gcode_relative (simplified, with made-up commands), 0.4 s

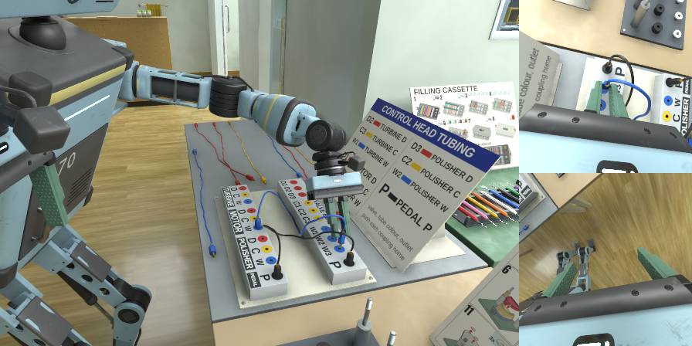R 299 -381 311, 0 0 -100, 0 -100 0, 110. L 677 -21 83, 17 -55 -82, -95 -30 0, 14. Base. Camera 545 -605 525, -7 88 -47, 100 8 1

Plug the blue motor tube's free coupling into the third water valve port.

T2 G91 G1 X-1.1 Y1.2 Z-9.5 A0.0 B0.0 C0.0 S0.0
